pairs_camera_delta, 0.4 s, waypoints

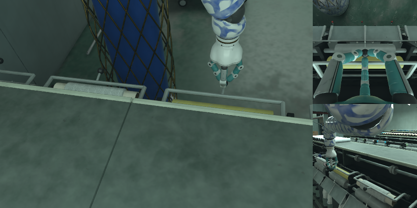R 207 -76 903, 12 63 77, 71 49 -51, 15, tips 0 -16 146, 14 8 147, -13 7 146. Camera 1767, -12 -63 -77

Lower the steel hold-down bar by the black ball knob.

position x=+0 y=-1 z=+0 rotation rx=-0.1 ry=+0.1 rz=-0.1 grip=+1 thumb thumb_x=+0 thumb_y=-2 thumb_z=+1 index index_x=+0 index_y=+1 index_z=+0 middle middle_x=-3 middle_y=+1 middle_z=+0
